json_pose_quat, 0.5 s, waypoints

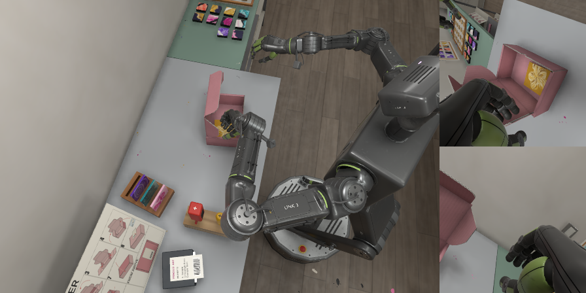R 579 -148 1077, 47 19 -86, 81 31 50, 23, tips 15 28 125, 21 66 125, 4 66 125, -13 66 121, -27 68 109. L 471 200 1060, 42 41 -81, -35 90 27, 26, tips 15 -26 124, 21 -68 126, 4 -67 125, -12 -68 122, -27 -70 109. Base. Camera 166 612 2025, 27 -33 -90, -78 -62 -1
{"right": {"position": [0.579, -0.148, 1.077], "rotation": [0.145, 0.545, 0.797, 0.216], "gripper": 0.023, "thumb": [0.015, 0.028, 0.125], "index": [0.021, 0.066, 0.125], "middle": [0.004, 0.066, 0.125], "ring": [-0.013, 0.066, 0.121], "little": [-0.027, 0.068, 0.109]}, "left": {"position": [0.471, 0.200, 1.060], "rotation": [0.251, -0.139, 0.941, 0.181], "gripper": 0.026, "thumb": [0.015, -0.026, 0.124], "index": [0.021, -0.068, 0.126], "middle": [0.004, -0.067, 0.125], "ring": [-0.012, -0.068, 0.122], "little": [-0.027, -0.070, 0.109]}, "base": [0.000, 0.000, 0.000]}

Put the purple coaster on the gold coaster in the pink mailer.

{"right": {"position": [0.580, -0.148, 1.077], "rotation": [0.145, 0.546, 0.796, 0.216], "index": [0.021, 0.066, 0.126]}, "left": {"position": [0.538, 0.311, 1.075], "rotation": [0.137, -0.311, 0.923, 0.182], "thumb": [0.015, -0.027, 0.124], "middle": [0.004, -0.067, 0.126]}}
